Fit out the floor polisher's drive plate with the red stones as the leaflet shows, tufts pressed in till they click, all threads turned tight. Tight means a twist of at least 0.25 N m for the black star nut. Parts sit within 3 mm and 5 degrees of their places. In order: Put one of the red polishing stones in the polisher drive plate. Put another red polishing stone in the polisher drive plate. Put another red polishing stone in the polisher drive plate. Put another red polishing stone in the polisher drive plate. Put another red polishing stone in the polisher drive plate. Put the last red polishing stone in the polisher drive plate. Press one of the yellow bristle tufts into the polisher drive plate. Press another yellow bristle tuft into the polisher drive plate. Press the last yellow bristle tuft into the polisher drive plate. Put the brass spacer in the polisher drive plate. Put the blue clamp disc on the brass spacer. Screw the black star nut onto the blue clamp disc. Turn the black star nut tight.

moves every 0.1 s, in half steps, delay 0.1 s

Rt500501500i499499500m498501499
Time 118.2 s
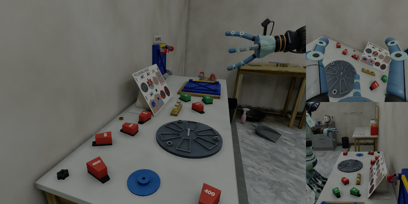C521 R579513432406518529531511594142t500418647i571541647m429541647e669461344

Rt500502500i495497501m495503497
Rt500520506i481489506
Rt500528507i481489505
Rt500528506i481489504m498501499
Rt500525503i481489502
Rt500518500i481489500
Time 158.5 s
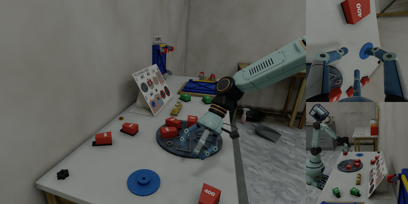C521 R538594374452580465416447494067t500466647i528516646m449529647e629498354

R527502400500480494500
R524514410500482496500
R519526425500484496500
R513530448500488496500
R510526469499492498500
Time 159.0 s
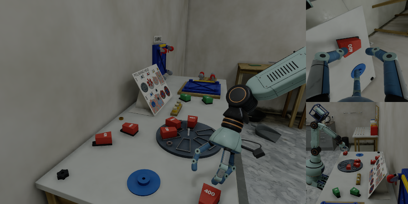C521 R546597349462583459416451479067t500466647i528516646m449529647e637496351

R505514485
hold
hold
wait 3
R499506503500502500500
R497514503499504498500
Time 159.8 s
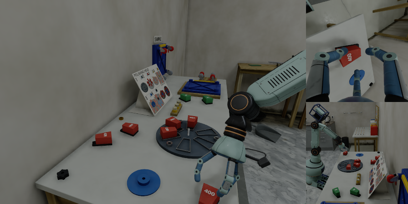C521 R547600345464583457416451476067t500466647i528516646m449529647e636496352

R499526503499504498500
R500536500
R500538500
R500538500
R500528500
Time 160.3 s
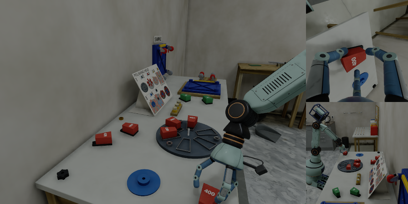C521 R547608345464583458415452479067t500466647i528516646m449529647e631497353

R500518500
hold
hold
hold
Rt500509500i492495501m516491500
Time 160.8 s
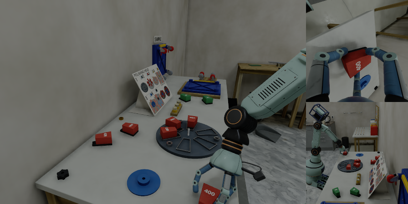C521 R546612345464583458415452479067t500466647i528516646m449529647e628498354

Rm515491500
Ri492495500m515492500
Rt500503500m513493499
Rt500505500i493496499m514492499
Rt500507499i491496498
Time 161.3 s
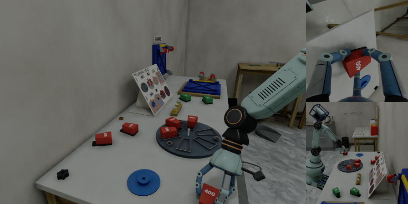C521 R546612345464583458415452479048t500473647i521511647m461523647e628498354

Rt500508498i488496497m513492498
Rt500509497i487498496
Rt500509496i487500496
Ri488502495
hold
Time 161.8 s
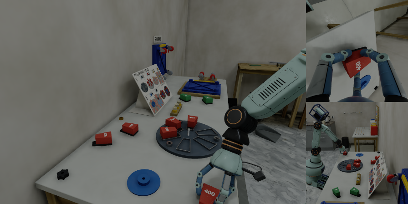C521 R547612345464583458415452479043t500477646i517508647m460523648e628498354

hold
hold
hold
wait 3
R500490504500502500500
R498474511500506500500
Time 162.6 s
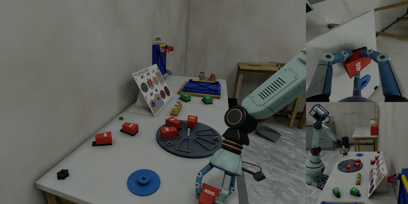C521 R547612345464583458415452479042t500478646i517509646m459524648e628498354

R495448527500518500500
R492426548500532500500
R488424571501546502500
R486436588501558502500
R484460595500562500500
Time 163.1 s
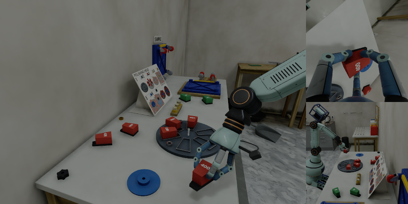C521 R544596358453583470413451504042t500478646i516509646m458523648e639496350

R483482598502566499500
R486494595502566499500
R490498589503562501500
R498500580503558501500
R502500570503552501500
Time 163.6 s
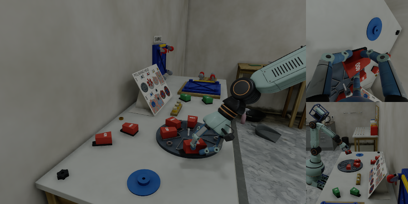C521 R540592384444583501429452552042t500479645i516509646m458523648e641496348

R508500561502548499500
R511500558502544499500
R514500555503542501500
R519500551503540501500
R524500549502540499500
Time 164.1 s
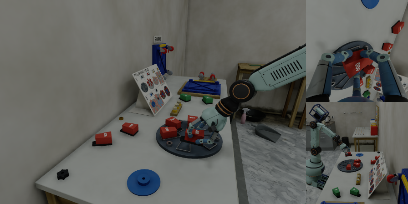C521 R543592401449583524457452576042t500479645i516509646m458523648e639496348

R530500546502540499500
R536504546502538499500
R540512545500540500500
R543530542500538500500
R543546535502532499500
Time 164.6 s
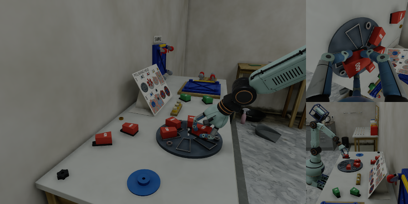C521 R552594414461583540488452587042t500479645i516509646m458523648e638496348

R535544525502524499500
R525532514501516497500
R513516506
R504506500500502500500
hold
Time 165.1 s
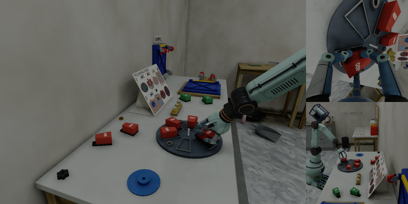C521 R559603419469583546502452588042t500479645i516509646m458523648e634497351

hold
hold
R500500500501500497500
R500506500502502495500
R500510500502502495500
R499510498502502495500
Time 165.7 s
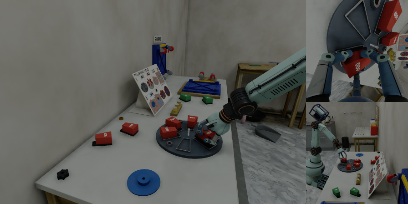C521 R559604419470583547502451587042t500479645i516509646m458523648e633497351

R499510498
R500510500
R500510500
R500510500
R500510500
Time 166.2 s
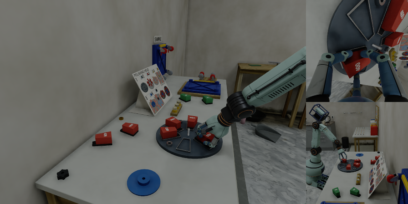C521 R559607419472583548501450587042t500479645i516509646m458523648e631498353

R502508499
hold
hold
R500500500
hold
hold
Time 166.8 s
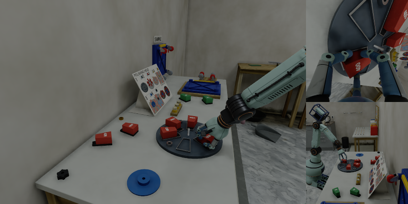C521 R559609419472583548501450587042t500479645i516509646m458523648e629498354

Rt500486500i508505500m489506500
Rt500488499i507504499m483510499
Rt500489498i507504498
R500502500t500493500i508505499m492505499
Rt500498501i507504501m503499499
Rt500500502i505502502m506497499
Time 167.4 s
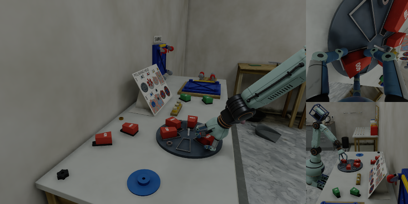C521 R559609419472583548501450587070t500465644i525515644m443532647e629498354

Ri502501502
Rt500501501
Rm502499500
Rm501500500
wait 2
R500486500
R498472501
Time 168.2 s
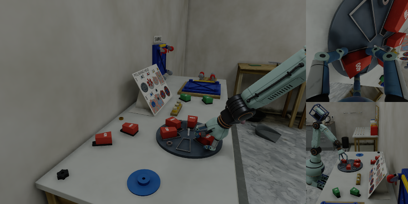C521 R559609419473583548501450587067t500466646i528516646m450529647e629498354

R491454503
R477440508500496500500
R457444516500492500500
R436458524501492502500
R417478531503488501500
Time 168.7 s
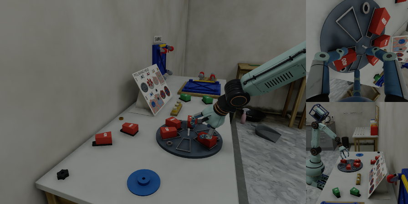C521 R552595422470583547498450587067t500466646i528516646m450529647e633497352

R406492533503486501500
R400500535501486504500
R400502535501484504500
R400502535501484504500
R400502535501486504500
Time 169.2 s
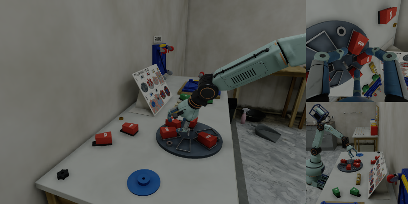C521 R526594430464582544488449585067t500466646i528516646m450529647e617502361

R401500537502486506500
R401500537502484506500
R401502537501484504500
R400502535501484504500
R406502533502486506500
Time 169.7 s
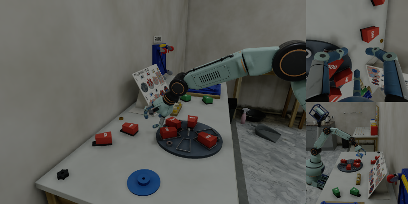C521 R498594440456581538477448583067t500466646i528516646m450529647e598515373

R412500533502488506500
R419500530501488504500
R425504528501488504500
R436512524501490504500
R449522519501492504500
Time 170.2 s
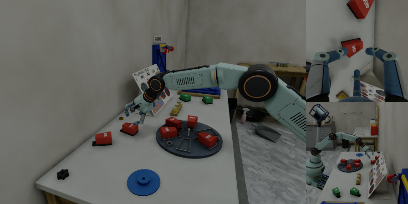C521 R475594447450580533469447579067t500466646i528516646m450529647e583533382

R466526512
R479524508501498502500
R491514503501498502500
hold
hold
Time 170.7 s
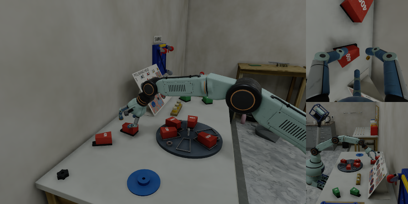C521 R469600450448579532467447578067t500466646i528516646m450529647e576545386

hold
hold
R502506499498500501500
R504514500
R503526501
R502536499
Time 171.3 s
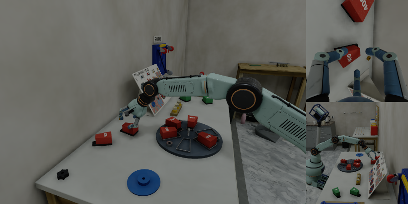C521 R469601450447579532467447578067t500466646i528516646m450529647e577544387

R499542498
R499540498
R500530500
R500518500
R500508500
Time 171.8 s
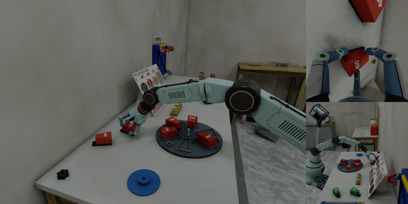C521 R469611450447579531467447578067t500466646i528516646m450529647e576546387

hold
hold
hold
Rt500511500i492495501m515491500
hold
Ri492495500m514492500
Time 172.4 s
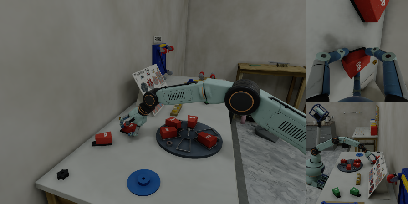C521 R469612450447579531467447578056t500472646i525515647m456525647e576547387

Rt500504500i493496499m513492499
Rt500505500m514491498
Rt500507499i493496499
Rt500509499i490496499m514492498
Rt500511497i488496498
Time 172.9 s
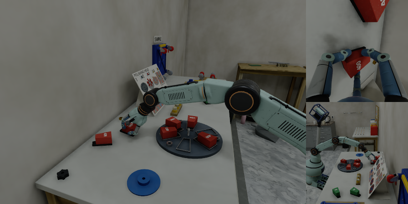C521 R469612450447579531467447578045t500476648i519509647m460523647e576547387

Rt500511496i487498497
Rt500510494i488500495
hold
hold
R504488499
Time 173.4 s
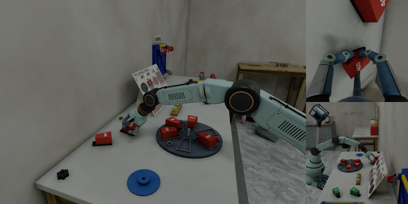C521 R469612450447579531467447578039t500482645i514507647m458525648e576547387

R508472497500504500500
R520444490501514502500
R534424481500524500500
R549424471502534499500
R560440465502542499500
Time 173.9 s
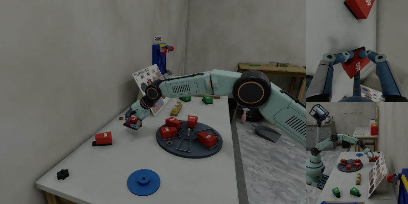C521 R475599447452579538478447582038t500482644i514507646m458524648e579538383

R569460462500548500500
R575480460500552500500
R580492456501558497500
R585498454501562497500
R589498452502564499500
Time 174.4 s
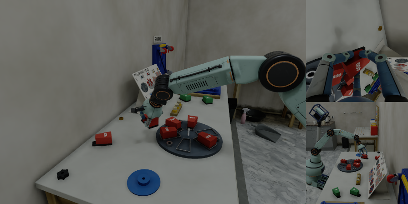C521 R495593437474579556518447583038t500483644i513507646m457524648e589522371

R593498451500568500500
R595498450499568498500
R593500451499568498500
R584504456501562497500
R573512462501554497500
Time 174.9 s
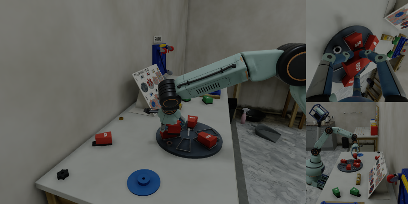C521 R521593424510579561563448557038t500483644i513507646m457524648e594516364

R553532472499540496500
R534548483499526496500
R516546492499514498500
R505532496
R502516499
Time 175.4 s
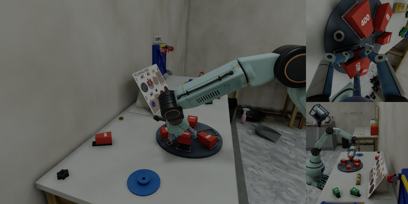C521 R532602419527579556575447539038t500483644i513507646m457524648e592517364

R500504500
hold
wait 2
R498500501499500498500
R498506501499504496500
R498510501498506494500
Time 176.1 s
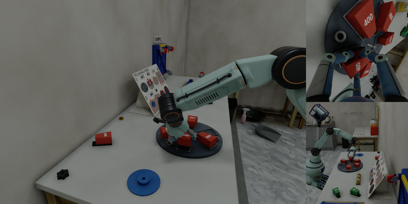C521 R532604419528579555575446538038t500483644i513507646m457524648e591518364

R498510501498504494500
R498510501499502496500
R500510500
R499510498
R499510498
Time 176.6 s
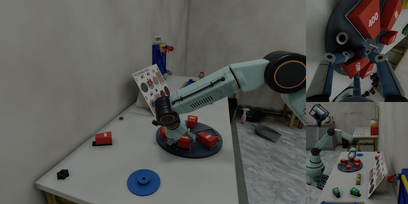C521 R532607419532578553575444537038t500483644i513507646m457524648e588521365

R500510500
hold
hold
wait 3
Rt500487500i507504499m489506500
Rt500489498m485509499
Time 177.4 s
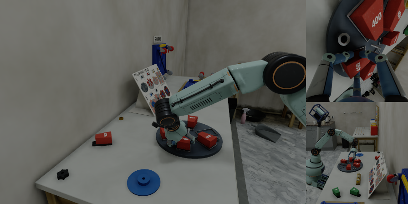C521 R532609419532578553575445537038t500483644i513507646m457524648e587521365

Rt500491497i507504499m483510498
R500502500t500493500i508505499m493504499
Rt500496503i510506501m503499500
Rt500497504i508505502m507496500
Rt500499503i504503502
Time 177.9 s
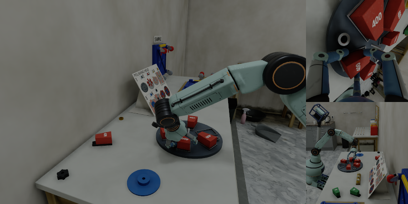C521 R532609419532578553574444537066t500469644i525514645m445531647e587522365

hold
hold
hold
R500488500m501500500
R499470498499500503500
R492446496502500510500
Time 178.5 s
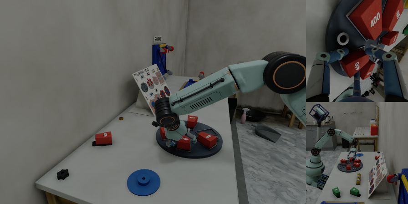C521 R532607419532578553575445537065t500468646i528516646m449529647e587521365

R482428496504502518500
R463430492503502531500
R443442491501502544500
R429464492497506555500
R417484495491508561500
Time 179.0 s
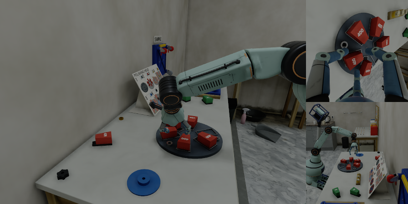C521 R521591417510584554588467535065t500468646i528516646m450529647e595514363

R409496497484510561500
R405500497475510560500
R401502496465510556500
R402502494459512551500
R402502489453512547500
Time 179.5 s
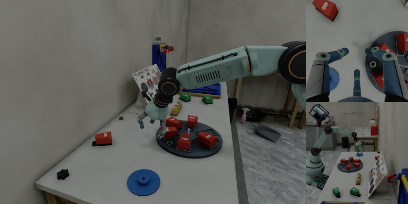C521 R495589415468588535594524524065t500468646i528516646m450529647e595515365

R406502483449512540500
R412502475445510531500
R417502467441508524500
R430502462442506517500
R442502459448504511500
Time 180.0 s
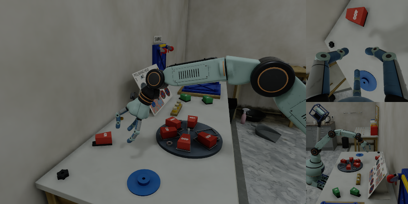C521 R470589407445584497584555493065t500468646i528516646m450529647e585526373

R458502467462500506500
R475502479475500503500
R490502489487500500500
hold
hold
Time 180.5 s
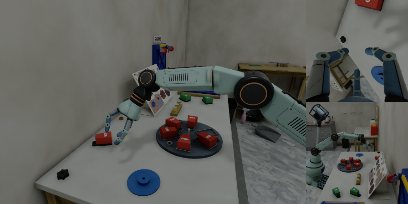C521 R463589400443579477582553479065t500468646i528516646m450529647e577537378

hold
B500499500
B505495500
B514489500
B525481499
B533475499
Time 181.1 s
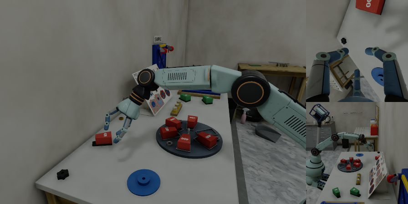C521 R460589404442579477582554479065t500468646i528516646m450529647e576537381

B538471499
B540469500
B539470500
B535473499
B528478499
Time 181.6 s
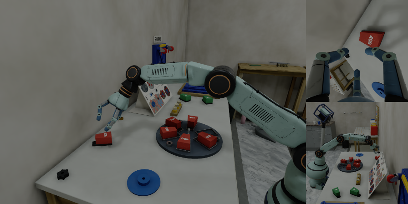C521 R446589427443579477582553478065t500468646i528516646m450529647e562538403

B519485500
B509493500
hold
hold
hold
